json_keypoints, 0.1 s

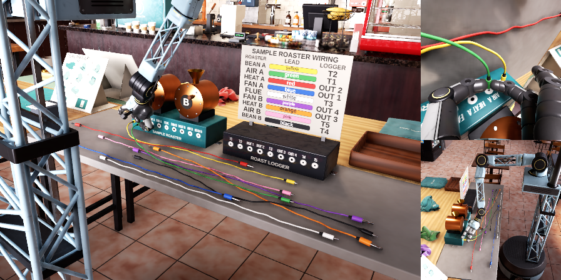R 603 393 55, 35 54 -77, -6 83 55, 4, tips 0 -19 159, 30 94 176, 0 8 161, -30 94 176. Base. Camera -430 -819 586, 73 58 -36, 62 -78 3
{"arm": {"points": [560.5, 328.9, 146.5, 603.7, 383.3, 47.9, 602.3, 403.0, 61.1], "thumb": [0.0, -18.7, 158.5], "index": [30.3, 93.7, 176.5], "middle": [0.0, 8.4, 161.3], "ring": [-30.3, 94.1, 176.5]}, "base": [0.0, 0.0, 0.000]}

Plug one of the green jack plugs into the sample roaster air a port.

{"arm": {"points": [565.7, 329.6, 146.3, 608.9, 385.5, 48.8, 607.8, 402.1, 59.9], "thumb": [0.0, -10.6, 153.6], "index": [30.3, 94.2, 176.1], "middle": [0.0, -4.6, 153.2], "ring": [-30.3, 93.5, 176.6]}}
